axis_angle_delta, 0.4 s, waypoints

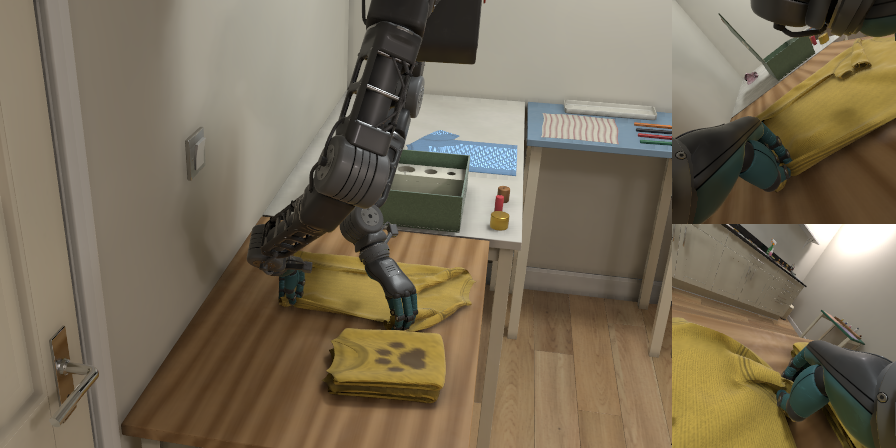R 20 185 13, -8 10 -99, -69 71 13, 1, tips 17 45 119, 21 61 124, 4 62 124, -12 63 122. L 256 144 15, -1 -8 -100, 8 99 -8, 0, tips 14 -46 122, 23 -55 125, 3 -54 124, -12 -50 122. Base. Camera -72 1683 965, 14 -89 -44, -99 -16 2

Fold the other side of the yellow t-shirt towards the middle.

right position: 0.0 0.0 -0.3; gripper: 1.0; thumb: -0.1 -1.1 0.5; index: 0.0 -0.1 0.1; middle: 0.0 -0.1 0.1; ring: 0.0 -0.4 0.0
left position: 0.0 0.0 0.0; thumb: 0.6 -2.9 -1.7; index: -0.3 1.9 -0.9; middle: 0.2 1.0 -0.5; ring: 0.0 0.0 0.0
